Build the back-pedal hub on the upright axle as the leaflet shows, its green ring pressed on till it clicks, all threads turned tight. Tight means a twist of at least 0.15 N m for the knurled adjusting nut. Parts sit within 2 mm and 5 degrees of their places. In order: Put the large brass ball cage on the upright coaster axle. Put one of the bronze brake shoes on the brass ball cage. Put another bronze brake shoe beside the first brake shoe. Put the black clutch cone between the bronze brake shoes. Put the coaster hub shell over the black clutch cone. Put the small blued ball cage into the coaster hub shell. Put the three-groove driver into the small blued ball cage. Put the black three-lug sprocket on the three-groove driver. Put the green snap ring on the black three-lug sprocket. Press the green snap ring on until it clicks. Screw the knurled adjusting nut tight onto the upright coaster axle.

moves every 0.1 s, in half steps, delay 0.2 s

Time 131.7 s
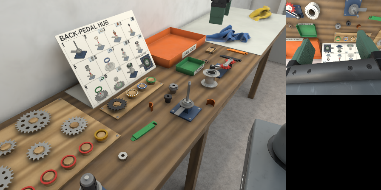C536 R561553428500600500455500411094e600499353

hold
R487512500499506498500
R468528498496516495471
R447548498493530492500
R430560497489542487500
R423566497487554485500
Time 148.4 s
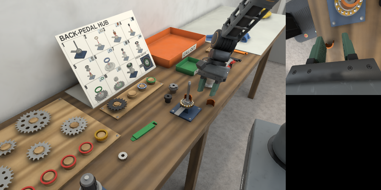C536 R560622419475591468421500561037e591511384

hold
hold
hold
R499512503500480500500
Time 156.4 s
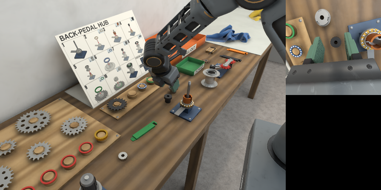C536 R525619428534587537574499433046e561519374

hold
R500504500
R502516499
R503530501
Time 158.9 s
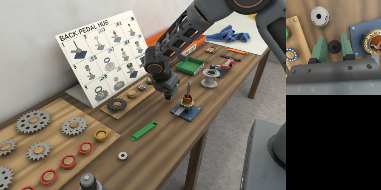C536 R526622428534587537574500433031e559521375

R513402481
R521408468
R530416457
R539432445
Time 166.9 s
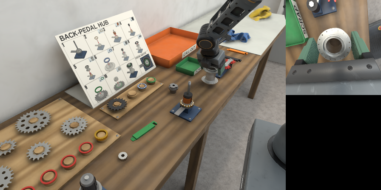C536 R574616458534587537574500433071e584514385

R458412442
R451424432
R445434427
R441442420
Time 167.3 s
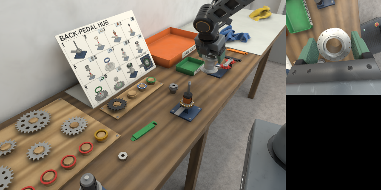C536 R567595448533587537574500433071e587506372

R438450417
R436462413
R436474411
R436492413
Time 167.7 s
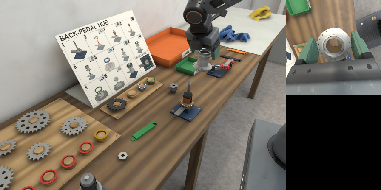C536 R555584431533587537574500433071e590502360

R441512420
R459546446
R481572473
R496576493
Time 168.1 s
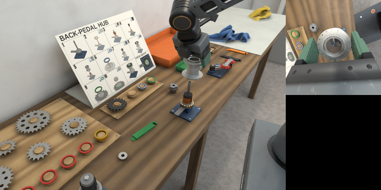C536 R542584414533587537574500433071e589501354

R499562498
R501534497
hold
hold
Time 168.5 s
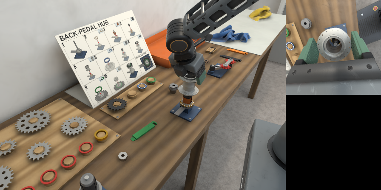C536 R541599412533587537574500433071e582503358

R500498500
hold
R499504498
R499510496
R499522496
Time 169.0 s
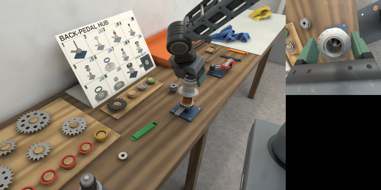C536 R541599412533587537574500433071e581504358

R501532497
R502538499
R500536500
R500528500
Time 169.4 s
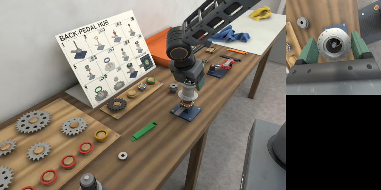C536 R541604412533587537574500433071e578505360

R499520498
hold
R500502500
hold
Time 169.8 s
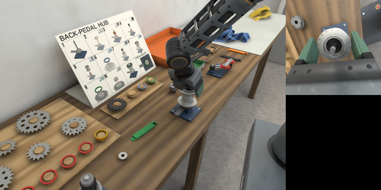C536 R541611412533587537574500433071e575507362

hold
R500504500499500498510
R500504500499500498509
R500504500500500500500
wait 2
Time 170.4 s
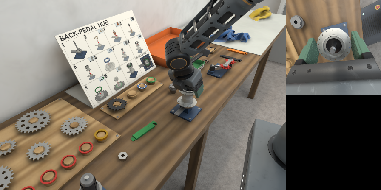C536 R541611412534587537574500433071e574507362

hold
R500484500
R500458500498500501500
R494432506494500506475
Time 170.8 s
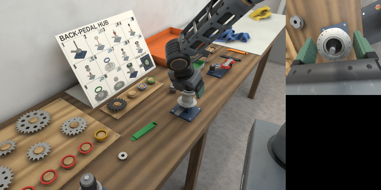C536 R541611412533587537574500433080e574507362

R483414514490500509500
R465422528487500513500
R442454542485500513500
R429496554483500514500
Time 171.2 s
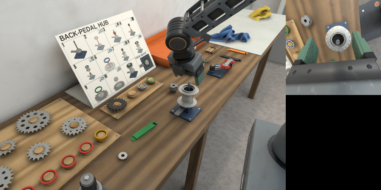C536 R538596413529590533574500433071e581504359

R424532558483500514500
R428552557482500516500
R431564554483500518500
R432568551483500518500
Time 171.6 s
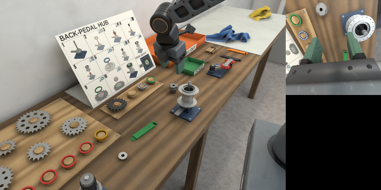C536 R524596424520596521574499433055e575508366

R432572551483500518500
R432572551484500516500
R432570551486500515500
R439560547489500512500
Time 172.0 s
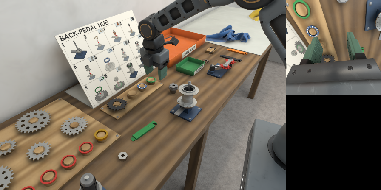C536 R511608434509599510574500433055e564520379

R450544539492502509500
R466526526496500506500
R485512511499500503500
hold
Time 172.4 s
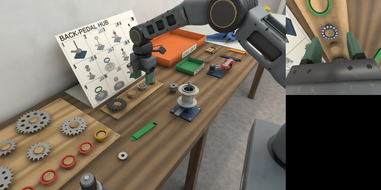C536 R498621444501600500574500433055e555537390

hold
R501518502
R503534501
R503538501
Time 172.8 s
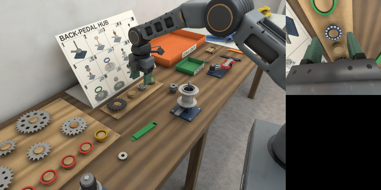C536 R497622445500600500574500433055e554540391

R501530502
R500518500
R500506500
hold
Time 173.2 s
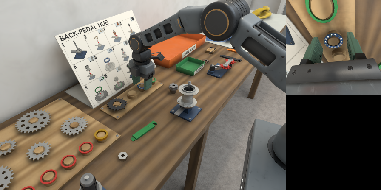C536 R497629445500600500574500433055e553543393

R500500500500500500496
R500500500
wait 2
R500500500500500500496
R500500500500500500496
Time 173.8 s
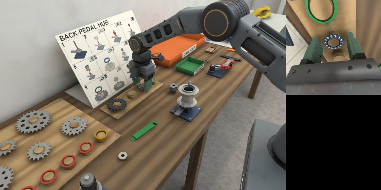C536 R497629445500600500574500433054e553543393

R500500500500500500496
R500500500500500500496
R500500500500500500496
R500500500500500500496
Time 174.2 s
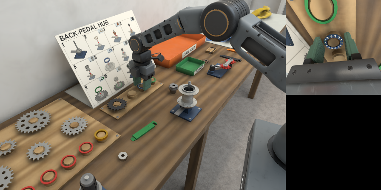C536 R497629445500600500574500433046e553543393

R500500500500500500496
hold
R500496500
R500478500500500500496
R505456496
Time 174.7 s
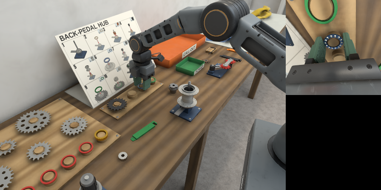C536 R497629445500600500574500433040e553543393

R520434483
R538426469
R553424456
R563432448
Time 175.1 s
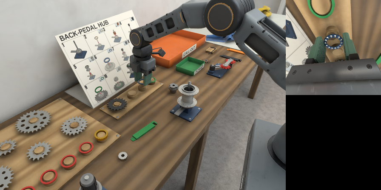C536 R499621444500600500574500433040e555537390

R570440444
R573446441
R577450437
R578456435
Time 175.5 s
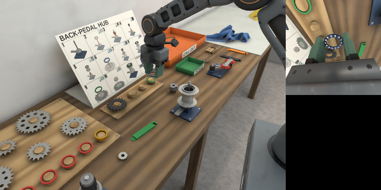C536 R511607434500600500574501433040e566519381

R580466434
R580478434
R571500441
R556524452
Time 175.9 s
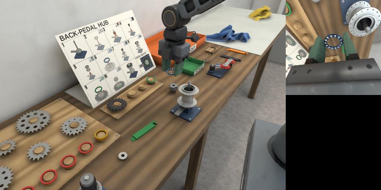C536 R525599422499600500574501433040e580507368

R533542472
R513546489
R502532499
hold
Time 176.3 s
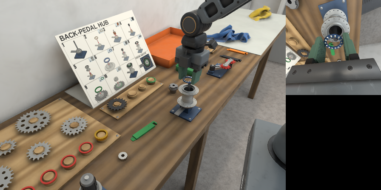C536 R539601411500600500574500433040e587503361

hold
hold
R500502500
R501506497
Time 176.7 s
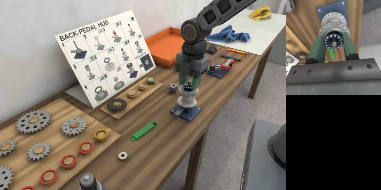C536 R539605410500600500574500433040e586503363

R501512497
R501514497
R500510500
R500504500
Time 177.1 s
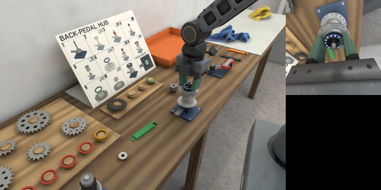C536 R539607410500600500574500433040e585504363

hold
hold
R500500500500500500510
R500500500500500500508
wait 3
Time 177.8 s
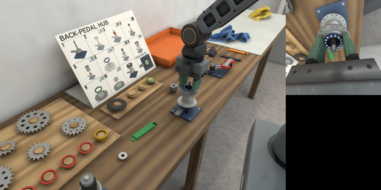C536 R539608410500600500574500433040e585504364

hold
R500486500
R499462503
R495442516500500500507
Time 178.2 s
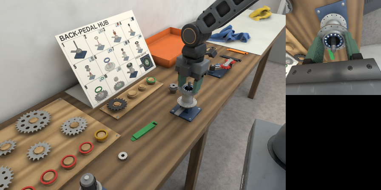C536 R540608410500600500574500433048e585504364

R490436539
R483458564
R476498583
R473538591
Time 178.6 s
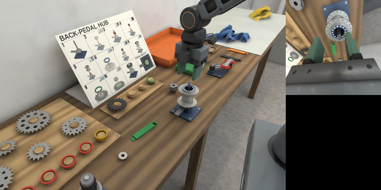C536 R539598414500600500574500433048e588503362

R475562586
R480576576
R483586564
R486584549
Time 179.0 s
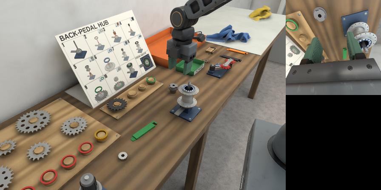C536 R533604433500600499574499433055e579510375

R490570528
R495546512
R499522504
hold
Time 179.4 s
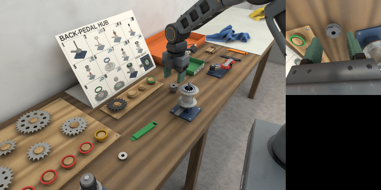C536 R530620442500600499574499433055e572520387

hold
hold
R501518497
R503534497
R501540497
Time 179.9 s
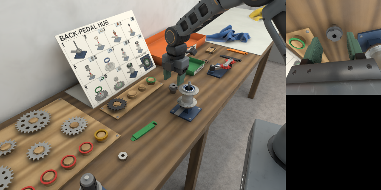C536 R530621443500600500574500433055e571521388

R500532500
R499518498
hold
R502500499
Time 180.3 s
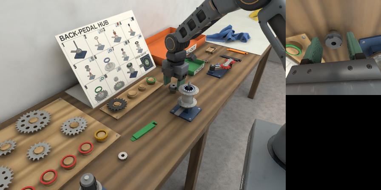C536 R531629442500600500574500433055e570524390

R502500499500500500494
R500500500
hold
hold
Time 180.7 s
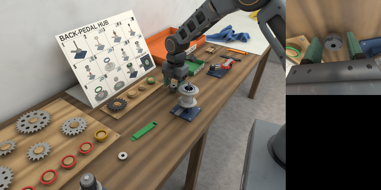C536 R531629442500600500574500433055e570525391

R500500500500500500494
hold
R500500500500500500494
hold
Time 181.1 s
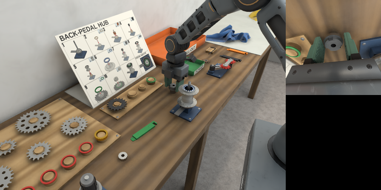C536 R531629442500600500574500433043e569525390

R500500500500500500494
hold
R500496500
R500474500
R501448496
R504422480500502500500
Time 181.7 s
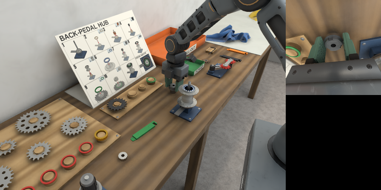C536 R531629442500600500574500433040e569525390

R509406462500504500500
R510400446
R513404435500504500500
R514410426500504500500
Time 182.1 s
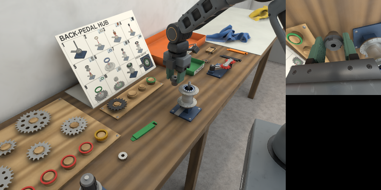C536 R532615438500600500573500432040e574516383

R516416419498504501500
R517428415498504501500
R517446415
R513482435499502498500
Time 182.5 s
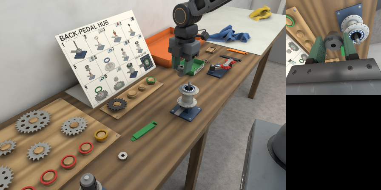C536 R535596423499600501571501430040e584505367

R507514458
R503520482
hold
hold
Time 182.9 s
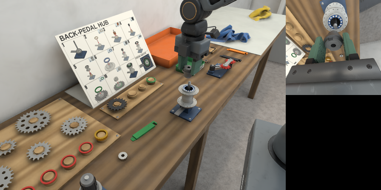C536 R537590410500600501570500429040e591501357

hold
R508504506
R516508510
R513510508
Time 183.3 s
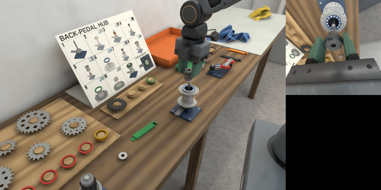C536 R538592409500600500570500429040e591501357

R505510503
R500514500500502500500
R500516500
R500512500
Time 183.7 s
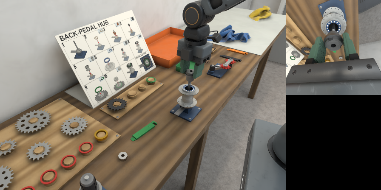C536 R540594410500600500570500429040e591501358

hold
hold
hold
R500516500
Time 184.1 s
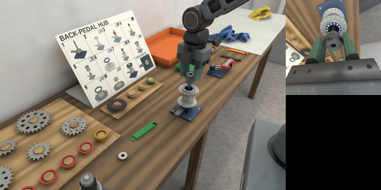C536 R540597410500600500569500428040e590502359

R500532500
R502542499
R502540499
R500532500
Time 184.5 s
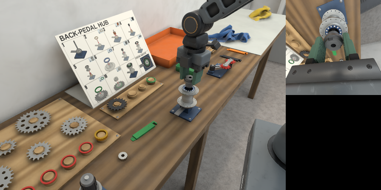C536 R540600410500600500569500428040e588502360

R500522500
R502510499
hold
R500500500
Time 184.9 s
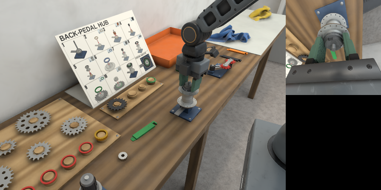C536 R540607410500600500569500428040e585504363

hold
R500500500500500500510
R500500500500500500508
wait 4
R500496500
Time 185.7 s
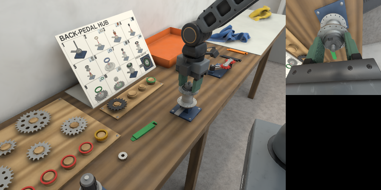C536 R540607410500600500569500428048e585504363

R498474501502498499500
R490450501503496497540
R463444503506494494540
R433456507509492489540
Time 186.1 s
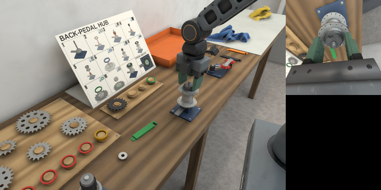C536 R539604410500600501570500429048e586503362

R411488510513488487540
R401516511517486486500
R401534511518484486500
R402544510520484483500
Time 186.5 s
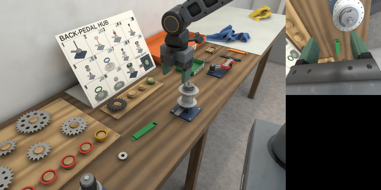C536 R525597412508599509575500434074e581504362

R404548510520484485500
R404552510521484487500
R404554510521484487500
R406554509519486488500
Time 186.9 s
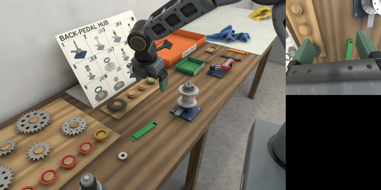C536 R504606414517595524582500442091e563515367

R406554509518486490500
R409550511517488493500
R421540511513490494500
R439528507510494497500
